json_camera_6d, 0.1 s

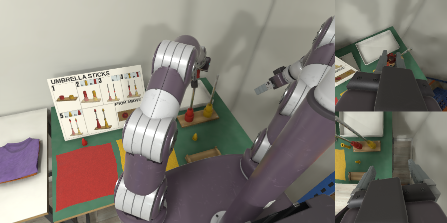R 432 -104 982, -29 26 92, 87 -33 36, 94. L 132 -191 960, 20 -2 98, 94 28 -18, 24. Base. Camera 1680, 5 -68 -74
{"right": {"position": [0.432, -0.104, 0.982], "rotation": [-0.396, -0.908, 0.135, 0.873, -0.326, 0.364], "gripper": 0.094}, "left": {"position": [0.132, -0.191, 0.960], "rotation": [0.266, -0.961, -0.073, 0.944, 0.276, -0.183], "gripper": 0.024}, "base": [0.000, 0.000, 0.000]}

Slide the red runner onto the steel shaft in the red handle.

{"right": {"position": [0.432, -0.104, 0.983], "rotation": [-0.396, -0.908, 0.135, 0.873, -0.326, 0.364], "gripper": 0.094}, "left": {"position": [0.131, -0.188, 0.963], "rotation": [0.266, -0.961, -0.073, 0.944, 0.276, -0.183], "gripper": 0.014}, "base": [0.000, 0.000, 0.000]}
